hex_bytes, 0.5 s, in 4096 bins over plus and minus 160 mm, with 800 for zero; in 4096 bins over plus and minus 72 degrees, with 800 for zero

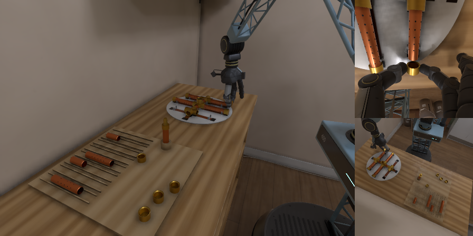R 277 394 933, 11 99 -2, 52 -4 85, 23, tips 0 -26 176, 30 97 176, 0 21 177, -30 95 177. Base. Camera 437, 0 47 88, 100 -1 0

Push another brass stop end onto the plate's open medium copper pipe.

81A7EA8548037FF810F20800800800800800800800800800800800800800800800
